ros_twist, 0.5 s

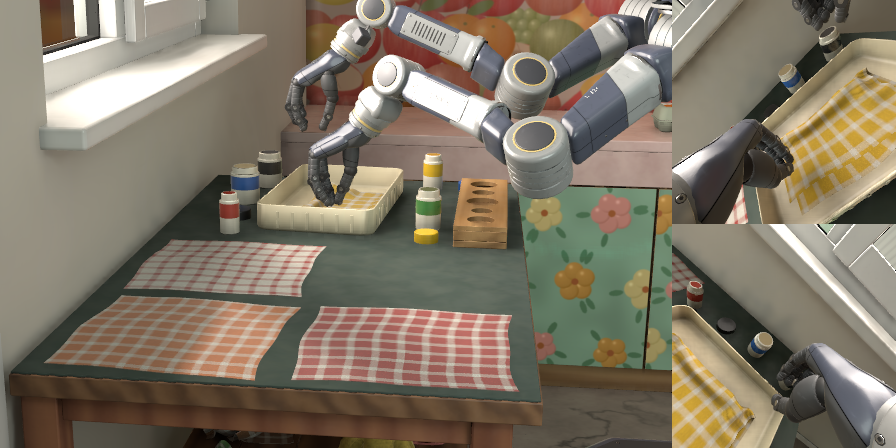R 698 -79 917, 1 0 -100, 99 11 1, 20, tips 15 29 124, 21 65 126, 4 65 125, -13 64 122, -28 67 109. L 632 117 828, 0 0 -100, -98 19 0, 0, tips 15 -42 124, 21 -53 125, 4 -50 125, -13 -51 122, -28 -53 109. Base. Camera 395 1940 1278, 12 -96 -26, -99 -13 0

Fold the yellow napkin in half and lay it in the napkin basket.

right_twist: {linear: {x: 0.000, y: 0.000, z: 0.000}, angular: {x: 0.00, y: 0.00, z: 0.00}}
right_gripper: {position: 0.021}
right_thumb: {thumb_x: 0.000, thumb_y: 0.000, thumb_z: 0.000}
right_index: {index_x: 0.000, index_y: 0.000, index_z: 0.000}
right_middle: {middle_x: 0.000, middle_y: 0.000, middle_z: 0.000}
right_ring: {ring_x: 0.000, ring_y: 0.000, ring_z: 0.000}
right_little: {little_x: 0.000, little_y: 0.000, little_z: 0.000}
left_twist: {linear: {x: -0.005, y: 0.000, z: -0.034}, angular: {x: 0.00, y: 0.00, z: 0.00}}
left_gripper: {position: 0.000}
left_thumb: {thumb_x: -0.001, thumb_y: 0.005, thumb_z: 0.002}
left_index: {index_x: 0.001, index_y: -0.002, index_z: 0.000}
left_middle: {middle_x: 0.000, middle_y: 0.002, middle_z: -0.001}
left_ring: {ring_x: 0.000, ring_y: 0.000, ring_z: 0.000}
left_little: {little_x: 0.000, little_y: 0.000, little_z: 0.000}
cmd_vel: {linear: {x: 0.000, y: 0.000}, angular: {z: 0.000}}
